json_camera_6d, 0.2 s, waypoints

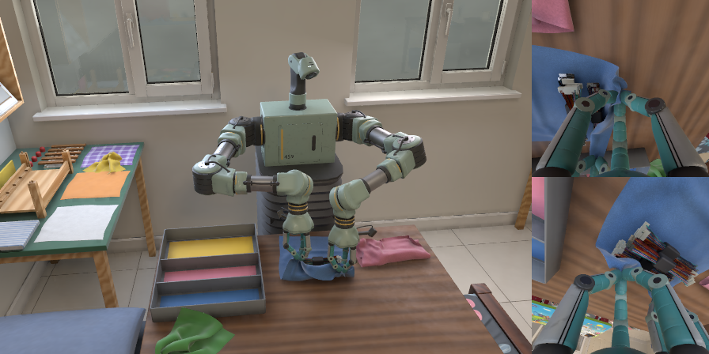R 105 249 1421, 4 96 29, 100 -7 7, 1, tips 0 -5 145, 8 6 146, -8 5 146. L 239 281 1402, 3 93 37, 61 28 -74, 1, tips 0 8 147, 8 -5 147, -7 -5 147. Base. Camera 973, -2 -88 -47
{"right": {"position": [0.105, 0.249, 1.421], "rotation": [-0.084, -0.283, 0.955, 0.995, -0.066, 0.068], "gripper": 0.001, "thumb": [0.000, -0.005, 0.145], "index": [0.008, 0.006, 0.146], "middle": [-0.008, 0.005, 0.146]}, "left": {"position": [0.239, 0.281, 1.402], "rotation": [0.792, -0.244, 0.560, 0.611, 0.276, -0.742], "gripper": 0.001, "thumb": [0.000, 0.008, 0.147], "index": [0.008, -0.005, 0.147], "middle": [-0.007, -0.005, 0.147]}, "base": [0.000, 0.000, 0.000]}

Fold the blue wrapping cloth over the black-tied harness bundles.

{"right": {"position": [0.105, 0.246, 1.426], "rotation": [-0.084, -0.287, 0.954, 0.996, -0.066, 0.067], "gripper": 0.000, "thumb": [0.000, -0.001, 0.143], "index": [0.001, 0.001, 0.142], "middle": [0.000, 0.001, 0.142]}, "left": {"position": [0.244, 0.263, 1.415], "rotation": [0.647, -0.261, 0.716, 0.762, 0.180, -0.623], "gripper": 0.032, "thumb": [0.000, -0.019, 0.130], "index": [-0.024, 0.013, 0.121], "middle": [0.022, 0.013, 0.121]}, "base": [0.000, 0.000, 0.000]}
